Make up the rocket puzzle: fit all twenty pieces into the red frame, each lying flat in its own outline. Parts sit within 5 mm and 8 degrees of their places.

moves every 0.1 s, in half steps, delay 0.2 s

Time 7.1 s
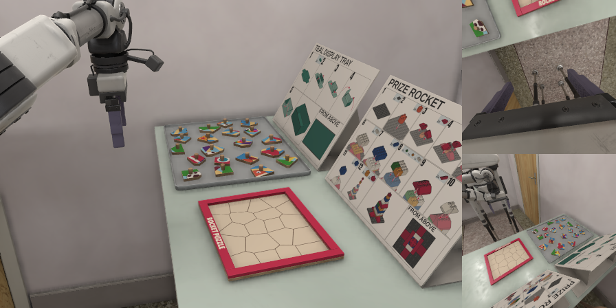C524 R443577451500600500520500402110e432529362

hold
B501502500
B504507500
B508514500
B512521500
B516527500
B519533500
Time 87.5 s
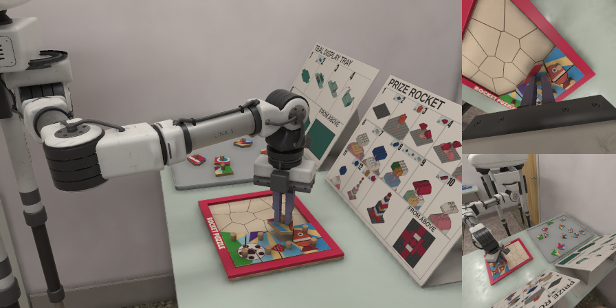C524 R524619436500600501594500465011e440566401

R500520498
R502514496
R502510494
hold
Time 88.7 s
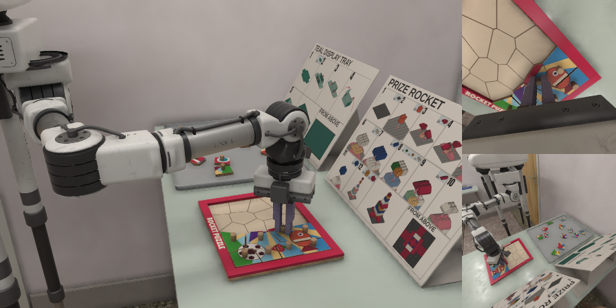C524 R524624435501600501594500465011e440568400

hold
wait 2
R500480500
R500462502
R502454514
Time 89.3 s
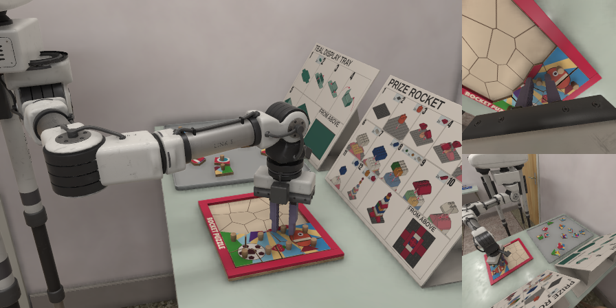C524 R524624435501600501594500465024e440568400

R504462532
R507472558e530482518
R511480580e540480526
R515488604e550488535
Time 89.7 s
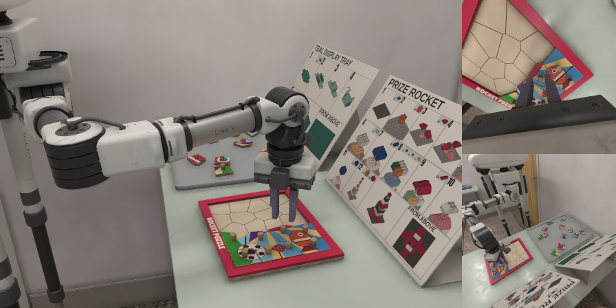C524 R525617438501600501594500465024e441565401

R517496618e560494545
R517496628e565494553
R517500630e565498559
R517500630500498500500e565498565
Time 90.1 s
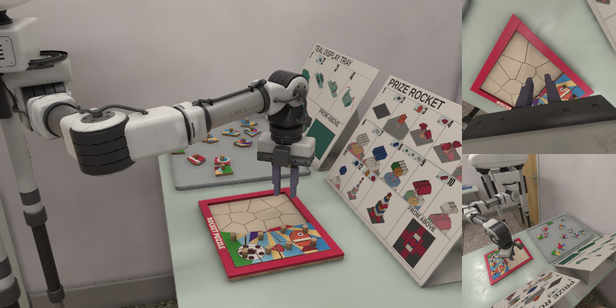C524 R527614457501600501594500465024e451562408

R517502628e565502571
R517500628e563500577
R517506628e561498585
R517510628e555502587
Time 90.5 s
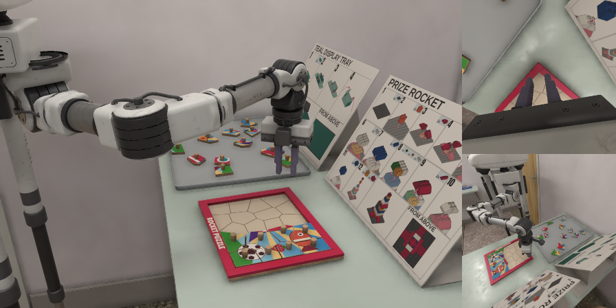C524 R531614482500600500594500466024e464562421

R517512626e551506591
R515514614e543508586
R511518596e533508576
R509516570e521506556
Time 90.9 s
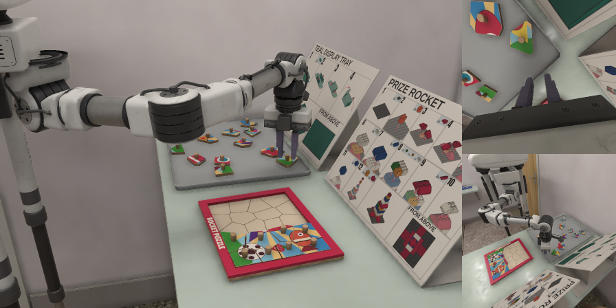C524 R534615508500600500594500466024e476562438

R507510548e516504542
R504504524502500500500
hold
hold
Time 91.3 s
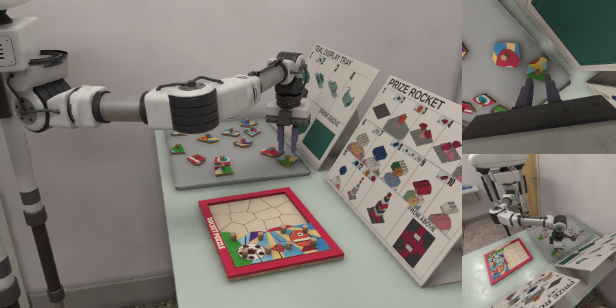C524 R536618524500600500594500466024e482563451

R500500500
hold
R500506500
R502516498498498500500
R502524498
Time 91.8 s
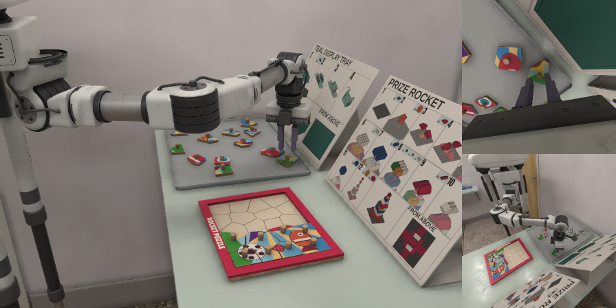C524 R536619525500600501594500466024e482564452

R500528500
R500524500
R500518500
R500510500
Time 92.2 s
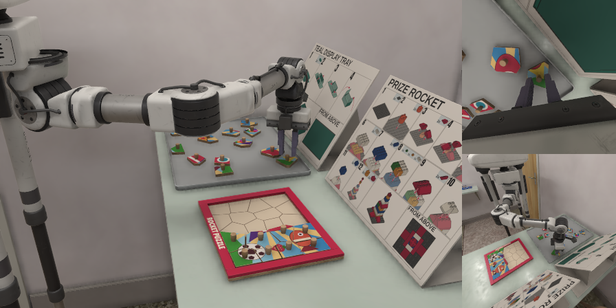C524 R537623525500600500594500467024e482566452

hold
R500502500
R500500500500500500476
hold
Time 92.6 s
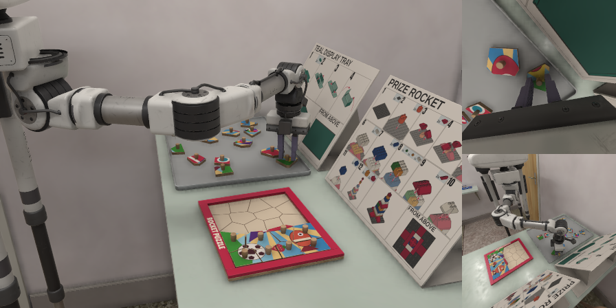C524 R536625525500600500594500467024e482567452

hold
hold
hold
hold
hold
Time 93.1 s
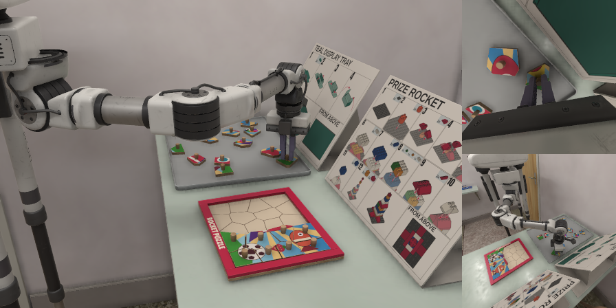C524 R536625525500600500594500467011e482567452

hold
R500480500
R500460498e498472498
R494450486500506500500
R486456470500512500500
R477468446500522500500
R469478426500532500500
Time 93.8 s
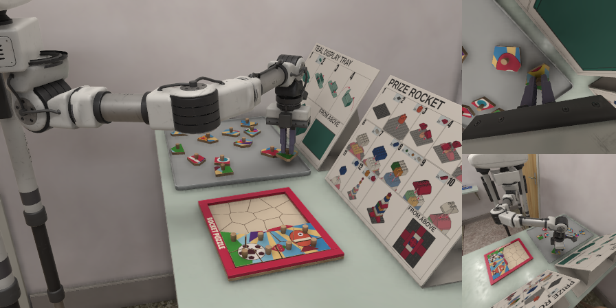C524 R536619524500600500594500466011e482563451

R459488402500542502500e455494405
R453494387502546502500e443496395
R449498379500550502500e431496391
R449500381500550502500e427496401
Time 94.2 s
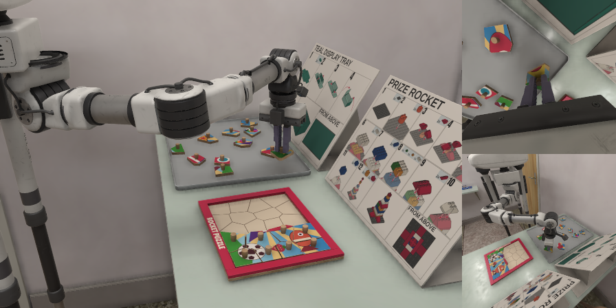C524 R530614510500600500585500447011e476561437

R447500381500552502500
R449500379500550500500
R447500379500550500500
R449504379500550502500e407500427
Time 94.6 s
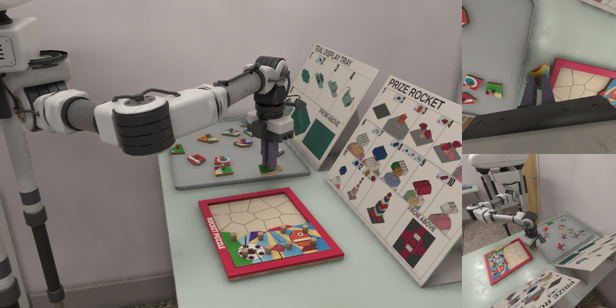C524 R520614486500600501562501422011e461561417

R449508379500552502500e403496435
R449510381498550502500e403500443
R453512395498544502500e407506451
R461512412500538500500e422506465
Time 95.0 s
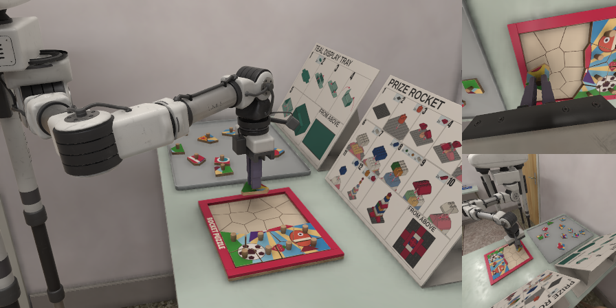C524 R510614462500600501531501405011e442561402

R471512434500528500500e442502477
R481508454500518500500
R490504478
R498500492500504500500
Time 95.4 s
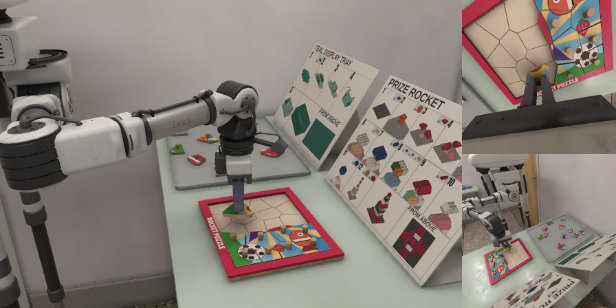C524 R501617444500600501504501400011e425562394

R500500500
hold
hold
hold
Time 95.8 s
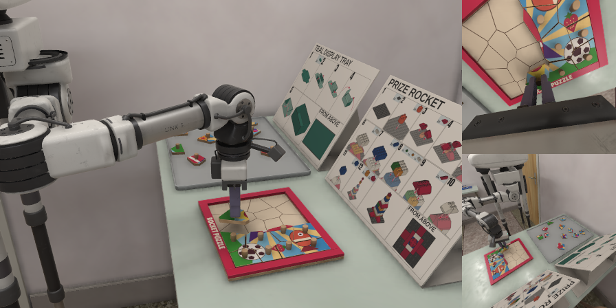C524 R500617441500600501500501400011e423562393

R502508498498500502500
R502516498
R502522498
R500522500
R500522500
